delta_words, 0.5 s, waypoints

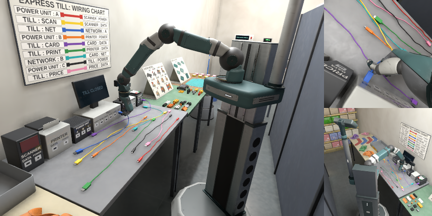R -227 501 1167, -51 81 30, 70 59 -40, 0, tips 53 56 112, 19 45 119, 5 37 70. Base. Camera 1343, 2 36 93, 100 -5 0

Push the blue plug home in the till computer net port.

R right 2 up 4 near 5 tipleft 1t500500500i496481487m500501500 B500500500
